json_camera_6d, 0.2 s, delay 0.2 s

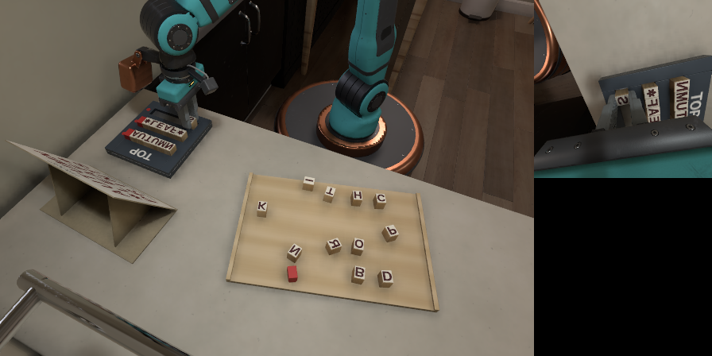R -180 -137 792, -1 61 79, -41 72 -56, 21. Camera 1363, 2 -61 -79
{"arm": {"position": [-0.180, -0.137, 0.792], "rotation": [0.913, 0.330, -0.242, -0.409, 0.718, -0.564], "gripper": 0.021}}

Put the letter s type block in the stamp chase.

{"arm": {"position": [-0.178, -0.136, 0.792], "rotation": [0.913, 0.330, -0.241, -0.408, 0.718, -0.564], "gripper": 0.000}}
